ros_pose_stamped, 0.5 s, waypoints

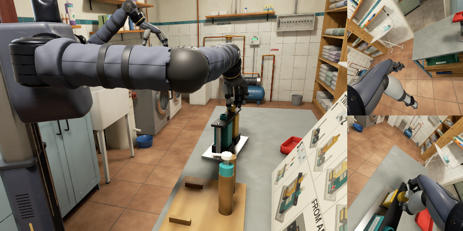R 621 -31 154, 0 0 -100, 63 78 0, 26, tips 14 27 124, 21 67 125, 4 68 125, -13 64 122, -28 66 110. L 417 445 346, 0 0 -100, -100 0 0, 96, tips 15 12 123, 21 -106 124, 4 -106 125, -13 -107 122, -28 -104 102. Base. Camera 250 -839 425, 18 93 -32, 98 -21 -5
right_pose: {position: {x: 0.6212, y: -0.0310, z: 0.1536}, orientation: {x: 0.332, y: 0.943, z: -0.001, w: 0.002}}
right_gripper: {position: 0.0257}
right_thumb: {thumb_x: 0.0141, thumb_y: 0.0269, thumb_z: 0.1239}
right_index: {index_x: 0.0211, index_y: 0.0675, index_z: 0.1251}
right_middle: {middle_x: 0.0039, middle_y: 0.0678, middle_z: 0.1247}
right_ring: {ring_x: -0.0126, ring_y: 0.0639, ring_z: 0.1217}
right_little: {little_x: -0.0280, little_y: 0.0660, little_z: 0.1096}
left_pose: {position: {x: 0.4172, y: 0.4455, z: 0.3464}, orientation: {x: 0.707, y: -0.707, z: 0.000, w: 0.000}}
left_gripper: {position: 0.0960}
left_thumb: {thumb_x: 0.0150, thumb_y: 0.0120, thumb_z: 0.1231}
left_index: {index_x: 0.0211, index_y: -0.1057, index_z: 0.1242}
left_middle: {middle_x: 0.0040, middle_y: -0.1062, middle_z: 0.1253}
left_ring: {ring_x: -0.0126, ring_y: -0.1069, ring_z: 0.1215}
left_little: {little_x: -0.0282, little_y: -0.1044, little_z: 0.1022}
base: {forward: 0.0000, left: 0.0000, turn_left: 0.000}

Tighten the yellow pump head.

right_pose: {position: {x: 0.6249, y: -0.0280, z: 0.1532}, orientation: {x: 0.715, y: 0.699, z: 0.000, w: 0.001}}
right_gripper: {position: 0.0105}
right_thumb: {thumb_x: 0.0171, thumb_y: 0.0389, thumb_z: 0.1209}
right_index: {index_x: 0.0202, index_y: 0.0616, index_z: 0.1239}
right_middle: {middle_x: 0.0039, middle_y: 0.0638, middle_z: 0.1237}
right_ring: {ring_x: -0.0126, ring_y: 0.0628, ring_z: 0.1217}
right_little: {little_x: -0.0270, little_y: 0.0650, little_z: 0.1096}
left_pose: {position: {x: 0.4177, y: 0.4463, z: 0.3461}, orientation: {x: 0.707, y: -0.707, z: 0.000, w: 0.000}}
